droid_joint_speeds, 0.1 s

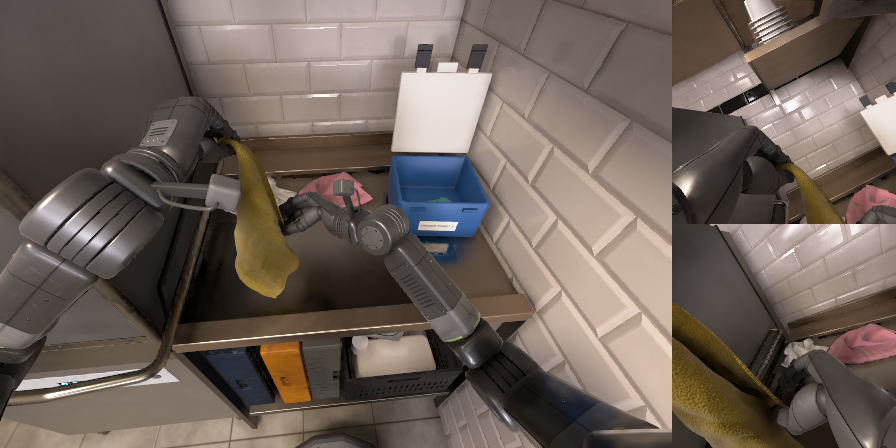R joints 28 13 -32 102 43 -50 60, 503 64 1047, -1 91 -42, 100 1 0, 27, tips 15 26 125, 21 68 125, 4 68 125, -12 69 121, -27 71 109. L joints 53 36 -39 139 10 -84 60, 468 111 1251, 71 -25 -66, -68 -1 -73, 0, tips 15 -41 125, 22 -52 126, 3 -50 126, -12 -47 122, -28 -49 109. Torso joints 382. Base. Head -6 46. Camera 73 -7 1476, 69 -7 -72, -10 -100 0

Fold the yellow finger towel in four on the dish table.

[-0.03, 0.00, 0.00, 0.04, -0.03, -0.01, 0.02, 0.84, 0.000, 0.010, 0.000, 0.000, -0.015, 0.000, 0.000, -0.012, 0.000, 0.000, -0.011, 0.000, 0.000, -0.012, 0.000, 0.00, 0.00, 0.00, 0.00, 0.00, 0.00, 0.00, 1.00, 0.000, 0.000, 0.000, 0.000, 0.000, 0.000, 0.000, 0.000, 0.000, 0.000, 0.000, 0.000, 0.000, 0.000, 0.000, 0.000, 0.000, 0.000, 0.00, 0.00, 0.00]
